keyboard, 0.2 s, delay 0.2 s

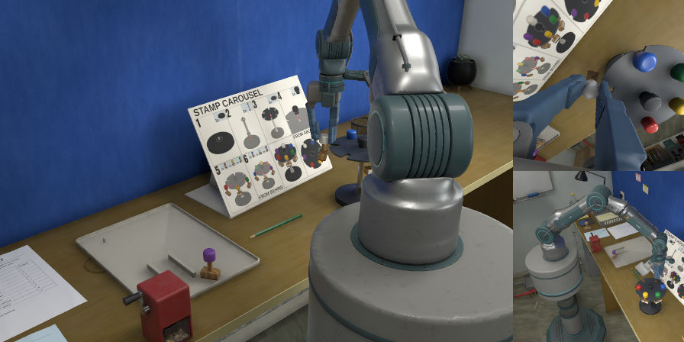R 184 581 1418, 0 100 -1, 96 -1 -28, 24. Base. Camera 755, -1 43 90, 100 1 0

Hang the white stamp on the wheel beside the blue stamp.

> d11 f1 s3 x24
